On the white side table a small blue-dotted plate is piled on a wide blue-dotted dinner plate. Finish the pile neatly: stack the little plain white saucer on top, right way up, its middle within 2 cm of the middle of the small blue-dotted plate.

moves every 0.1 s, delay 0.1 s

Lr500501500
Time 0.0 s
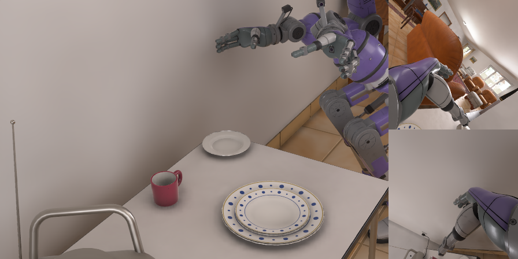C529 R525650644449503414414504551096t515488623i521606624m504606625r487607622e638660701 L562615522429505430430506571096t515512623i521394624m504394625r487393622e636662569

L496501504499502498500t500494501i500506501m500506500r500506500
L490503509497504494500t500489501i500511501m500512500r500512500
L483507516494506490500t500489501i500512501m500512500r500512500
L477510522492509487500t500488500i500512500m500512500r500512500
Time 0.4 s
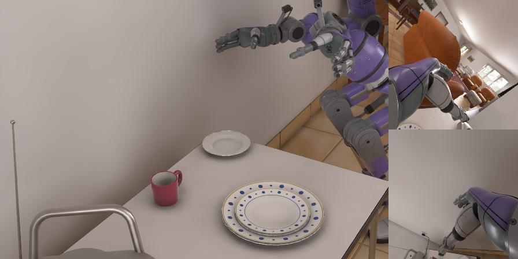C529 R525650644449503414414503551096t515488623i521606624m504606625r487607622e638660701 L558616526426508433434514574083t515502624i521405626m504404625r487404622e636661569

L474514527491511486500t500488500i500511500m500512500r500512500
L474516529492511486500t500488500i500511500m500512500r500512500
L473520531491511485500t500487500i500511500m500512500r500512500
L475521531491510485500t500494500i500507500m500507500r500507500
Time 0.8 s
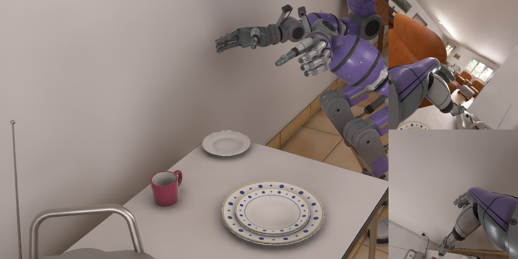C529 R525650644449503414414504551096t515488623i521606624m504606625r487607622e638660701 L547623537420517443451535580055t515488624i521419626m504418625r488418622e636661568

L476524533491511485500t500492500m500502500r500505500e499500498
L477526535492511485500t500501500i500502500m500502500e499500499
L479529535492511485500t500497500i500504500m500504500r500503500e499500501
L481530535492511485500t500494499i500505499m500503499e499501503
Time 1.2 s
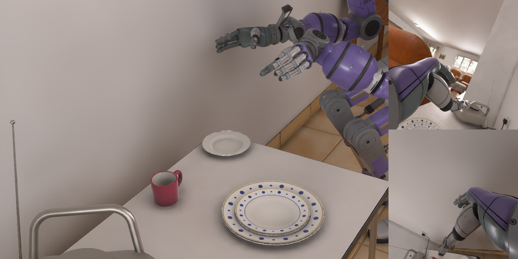C529 R525650644449503414414503551096t515488623i521606624m504606625r487607622e638660701 L537634551417528452472553580046t515484624i521423626m504423625r488423622e635661569

L483532535491511485500t501480497i500511498m500506499e499501503
L484532536491511485500t500499500i500501500m500501500e498501504
L487533535492511485500i500498501e499501504
L489535535492511485500i500495501e499501505
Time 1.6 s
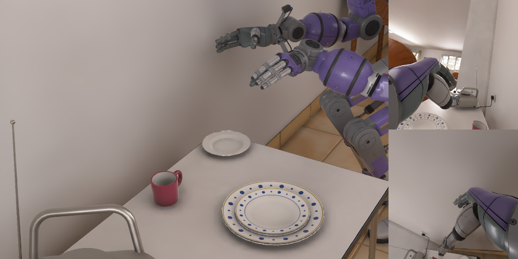C529 R525650644449503414414504551096t515488623i521606624m504606625r487607622e638660701 L530648566418541460497566575035t515477624i521428625m504426625r488425622e634662570

L491536534492511485500e499501504
L493536534492511485500
L495537532492511485500
L497536530491510485500
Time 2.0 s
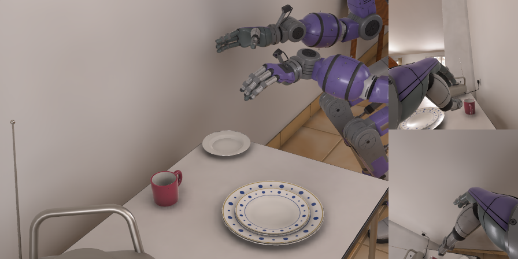C529 R525650644449503414414504551096t515488623i521606624m504606625r487607622e638660701 L527663580423554467522572565040t515481624i521426625m504426625r488425622e634663573

L499537529491511485500
L501536528492511485500
L503536525492511485500
L505535523492510485500e499500499
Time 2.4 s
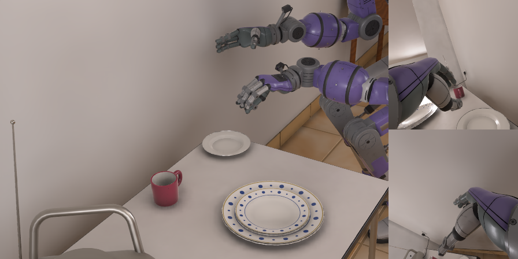C529 R525650644449503414414504551096t515488623i521606624m504606625r487607622e638660701 L527678592431566470546572552040t515481624i521426625m504426625r488425622e634663575

L507531519493509486500
L506522513494507489500
L504514508497505493500
L502506504
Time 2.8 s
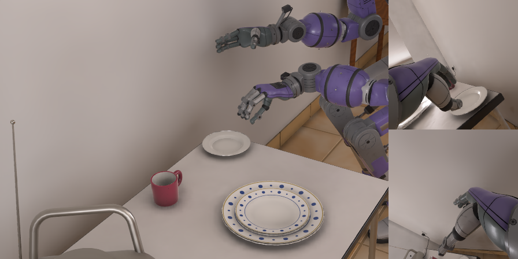C529 R525650644449503414414504551096t515488623i521606624m504606625r487607622e638660701 L530689598439574471562567540040t515481624i521426625m504426625r488425622e634663574

hold
L500500500500500500500
Lt500499500r500501500
L498505502502500496500t500495500i500505500m500505500r500505500
L495514506506500490500
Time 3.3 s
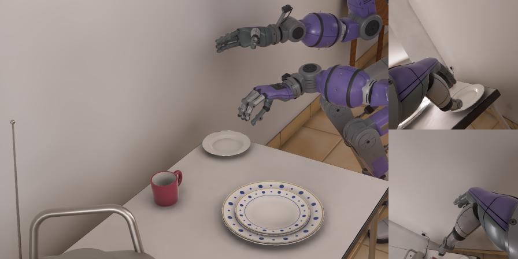C529 R525650644449503414414503551096t515488623i521606624m504606625r487607622e638660701 L530689598439574472563567540040t515481624i521426625m504426625r488425622e634663575

L492519505509500486500t500499500i500501500m499500500r500504500
L491520500510500484500t500491498i500504499m500502499
L490518495510500483500t500499500i500501500m500501500
L489516493510500483500t500494499i500504500m500503500
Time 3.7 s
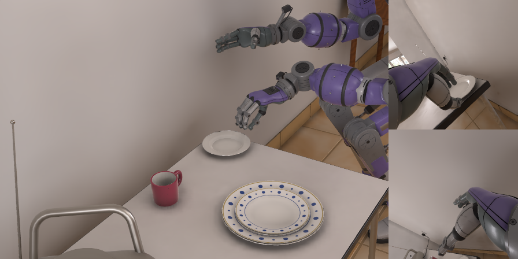C529 R525650644449503414414503551096t515488623i521606624m504606625r487607622e638660701 L527697599455588482574548547029t515474624i521431625m504429625r488430622e629664577

L489513493509500484500t501490498i500506499m500504500
L490509494508500486500t500502500i500500501m500500501r500501500
L492506495506500490500t500500501i500504500m500504500r500505500
L493504496504500495500t499506502m500505501
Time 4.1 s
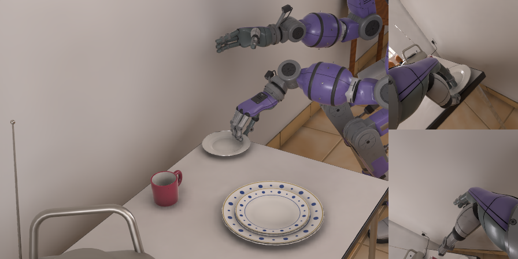C529 R525650644449503414414504551096t515488623i521606624m504606625r487607622e638660701 L524703597474596494582525552022t516470623i521434625m504432625r488431622e623663576

L496503498502500498500t500503501i500506500m500506500r500505500
L499504499i500505500m500504500r500505500
L501506501i500505500m500505500r500505500
L502506501500500500500i500506500r500505500
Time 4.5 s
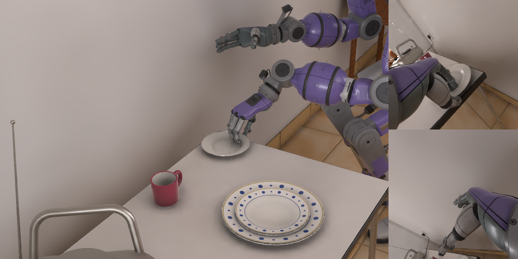C529 R525650644449503414414503551096t515488623i521606624m504606625r487607622e638660701 L522703596477597496582522553021t515474625i521440626m504438625r488437622e621663576

L503506502i500500499r500505500
Li500499500m500504501r500501500
Lm500505500
L503506501
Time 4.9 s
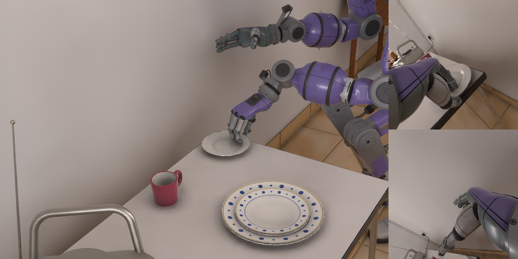C529 R525650644449503414414503551096t515488623i521606624m504606625r487607622e638660701 L522703596476597495582523552020t515475625i521440626m504440625r488440622e621663576

Lm500505500
L503503502499500499500
L503499503497499498500m501506500
L501494503497499499500m501506500
L499490501497499502500t500496499i500502499m500501499r500501500
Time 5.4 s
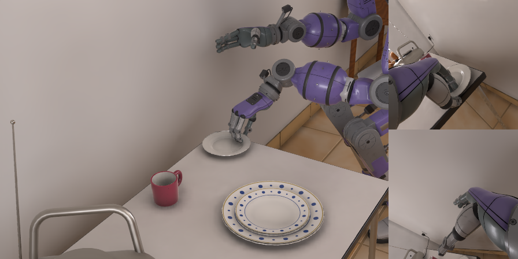C529 R525650644449503414414504551096t515488623i521606624m504606625r487607622e638660701 L523702597478597493582523552019t515475625i521440626m504443626r488440622e621663577

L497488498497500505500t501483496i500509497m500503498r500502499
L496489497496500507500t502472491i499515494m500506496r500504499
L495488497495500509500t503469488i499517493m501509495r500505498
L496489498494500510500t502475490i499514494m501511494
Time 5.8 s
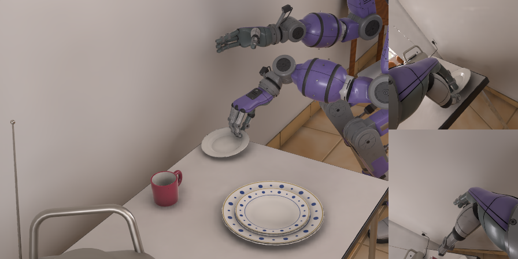C529 R525650644449503414414503551096t515488623i521606624m504606625r487607622e638660701 L521697596470595488580532551005t516465623i521446624m504445625r488443621e621663577

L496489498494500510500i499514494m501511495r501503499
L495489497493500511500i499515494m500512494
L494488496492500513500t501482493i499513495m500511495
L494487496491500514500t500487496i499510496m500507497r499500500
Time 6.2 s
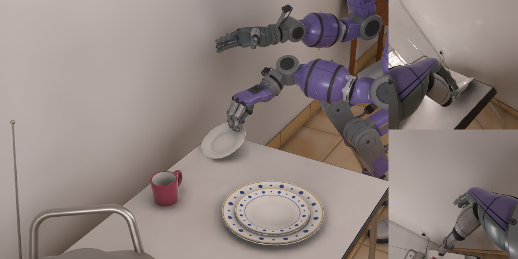C529 R525650644449503414414503551096t515488623i521606624m504606625r487607622e638660701 L519692595457588479574548547000t517462622i522448624m503448624r488446620e623663576

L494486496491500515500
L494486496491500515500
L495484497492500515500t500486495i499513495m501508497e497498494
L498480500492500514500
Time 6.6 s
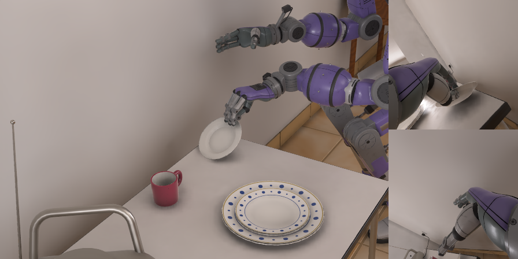C529 R525650644449503414414503551096t515488623i521606624m504606625r487607622e638660701 L516686592440574468562568539000t517461622i521447624m503448624r487445620e623663575

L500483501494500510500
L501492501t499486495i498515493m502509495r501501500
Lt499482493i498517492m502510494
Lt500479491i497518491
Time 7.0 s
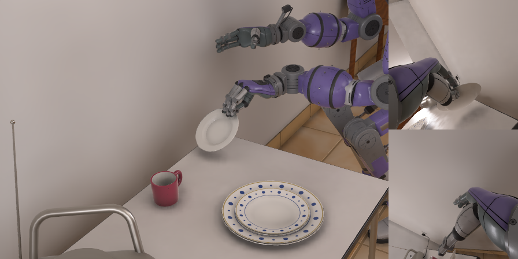C529 R525650644449503414414503551096t515488623i521606624m504606625r487607622e638660701 L515680593433564464554577534000t517461622i522447625m504449625r488445620e623662574

Lt500478491i499519491m500511494r500501500
L502496493500498500500i502520491m500509495r500501500
L504491483500496500500i498519491m500510494
L507487471500494500500
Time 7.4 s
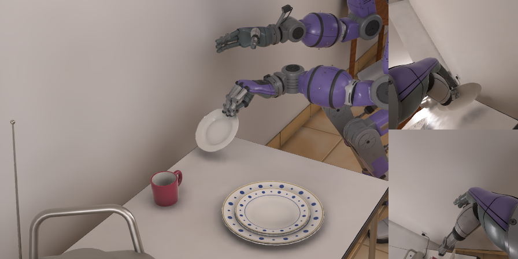C529 R525650644449503414414504551096t515488623i521606624m504606625r487607622e638660701 L516679591433564462554577535000t516461623i521448625m505449625r488446620e624662573

L510485461500492501500t501478490m500511493r500502499
L511485453499491501500
L511488452499492500500e511493476
L511490450500492500500e511492475
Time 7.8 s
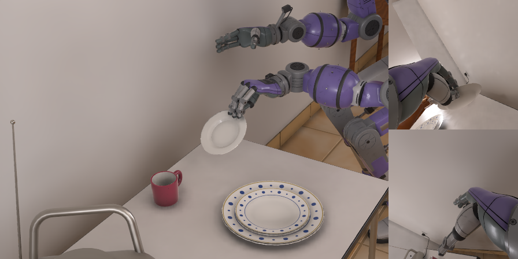C529 R525650644449503414414504551096t515488623i521606624m504606625r487607622e638660701 L520674574437564455549577541000t517461623i523448625m506449625r488446620e629660565

L512492451500491500500e511491477
L512494451500491500500
L512496450499491500500
L512499451500492500500
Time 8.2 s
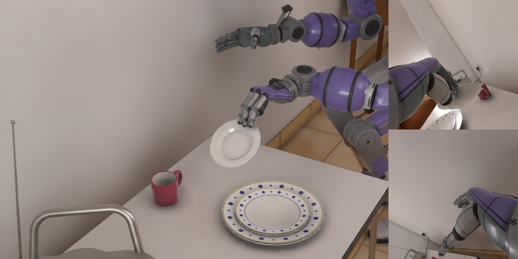C529 R525650644449503414414503551096t515488623i521606624m504606625r487607622e638660701 L526671554443564449545577546000t517461623i523448625m506449625r488446620e633657556

L512500451500492500500
L512502449499491500500
L511505450499491500500
L511510452500491500500e505491486
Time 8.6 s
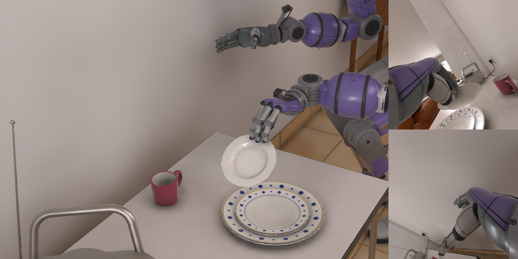C529 R525650644449503414414503551096t515488623i521606624m504606625r487607622e638660701 L531671533449564442539577551000t517461623i523448625m506449625r488446620e638653550

L511514453500491500500
L510518461500492500500
L507519473499493500500
L504519488500495500500i497519490r501503499
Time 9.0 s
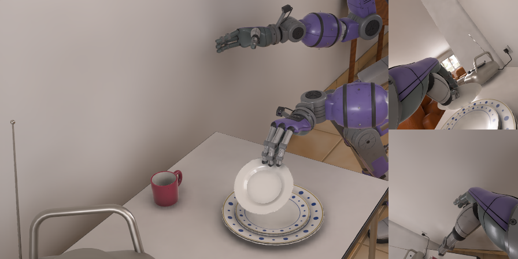C529 R525650644449503414414503551096t515488623i521606624m504606625r487607622e638660701 L536677516456564437533577555000t517461623i523448625m506449625r488446620e638651547

L503520499501497499500
L504519507504499498500
L505518509507500495500
L504518508510500494500
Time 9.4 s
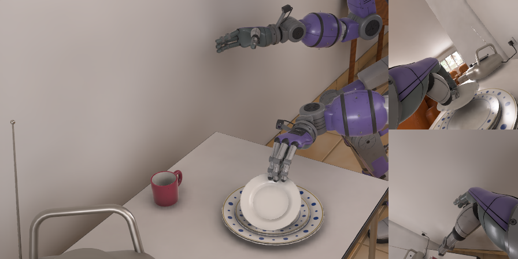C529 R525650644449503414414504551096t515488623i521606624m504606625r487607622e638660701 L538685515460567438532574559000t517461623i520448625m506450624r489448620e638653550

L504518507512500493500t500479491
L503517504514500492500t500489496i500509496m499505497
L502514502515500491500t500499499i500499500m500499500r500499500
L500512500515500491500t501499500i500497501r500498500
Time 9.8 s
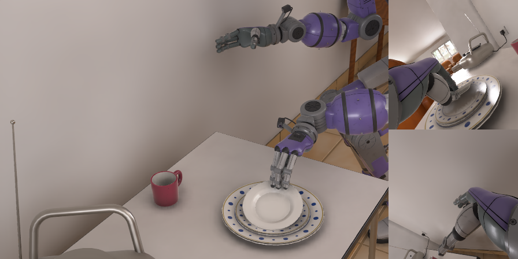C529 R525650644449503414414504551096t515488623i521606624m504606625r487607622e638660701 L539693518467581451539559571000t516465624i519450624m506450624r489449619e638653550

L500509500514500492500t501497499i500498501r500499500
L499505500513500493500t500496499i500498500m501500500r500499500
L499504500512500493500t500497498i500498500m500499500r500498500
L500503500508500495500t499502499i500489500m500491500r500491501
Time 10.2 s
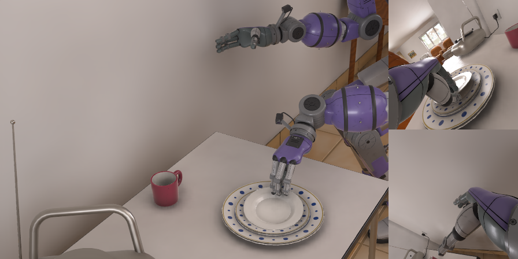C529 R525650644449503414414503551096t515488623i521606624m504606625r487607622e638660701 L539697519476591467544540580007t517469624i520447625m507447625r489448619e637651547

Lt499503499i501487500m500490500r499490502
L500500500t498504500i501487500m498488500r499491502
Li501496500m499495500
Lt498504501i501501501m498500501
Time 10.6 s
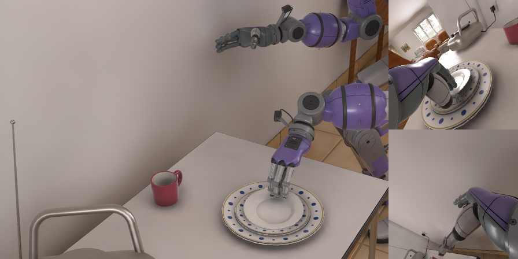C529 R525650644449503414414503551096t515488623i521606624m504606625r487607622e638660701 L539697519479594472545535582022t516471623i520434625m506435625r488437621e636651546

Lt499509500i500498500m499497500r500494500
L501500500t499510500i500496500r500494500
L501500501i500497500m499497500r500496500
L502499502t499513500i500495500m500495500r500495500
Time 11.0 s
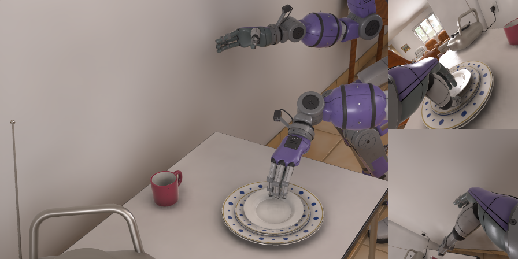C529 R525650644449503414414503551096t515488623i521606624m504606625r487607622e638660701 L540697519479594472545535582029t515476623i521432625m504432625r488431621e636651546

L501498502t499513501i500496500m500495500r500495500
L501495502499500501500t500515501i500494500m500494500r500494500
L502492504497500502500t500513501
L505484508493500504500t501516499i500492500m500492500r500492500
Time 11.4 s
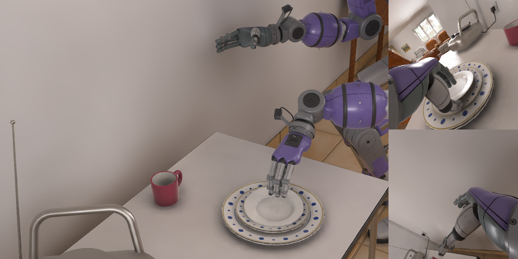C529 R525650644449503414414503551096t515488623i521606624m504606625r487607622e638660701 L540695520478593471545536582045t514486624i521426625m504426625r488426622e637650546

L508476513489500506500t501510499i500496500m500496500r500496500
L512466521487500508500t501503500i500492500m500492500r500492500e514501503
L516463528486500508500t500502501i500489500m500489500r500489500
L519463535485500509500t500507501i500484500m500484500r500484500
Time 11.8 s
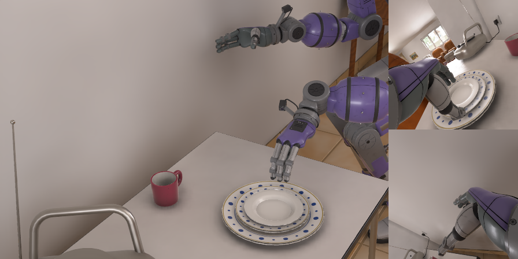C529 R525650644449503414414504551096t515488623i521606624m504606625r487607622e638660701 L543684526471586458541551575064t515497624i521419625m504419625r488418622e643651548

L522466539485500509500t500512500i500482500m500482500r500485500
L520474536487500507500t500512499i500487500m500483500r500483500
L516483528491500505500i500492500
L509492516495500503500i500495499
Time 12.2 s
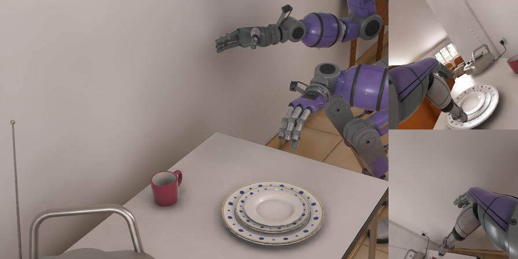C529 R525650644449503414414503551096t515488623i521606624m504606625r487607622e638660701 L551671540462573443535569564096t515510624i521398625m504397626r488397622e648653554

hold
Lt500501500m500499500
hold
hold
